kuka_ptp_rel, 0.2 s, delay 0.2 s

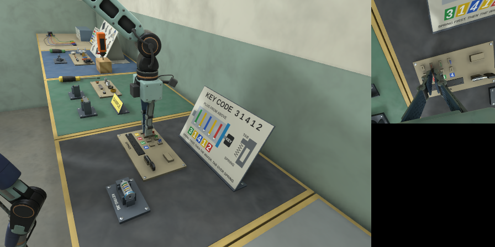R joints -5 55 10 76 -11 50 -12, 620 116 40, 0 0 -100, 49 -87 0, 8. Torso joints 389. Camera 698 -536 437, 7 87 -49, 100 -3 9

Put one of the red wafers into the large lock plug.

GRIP(0.0)
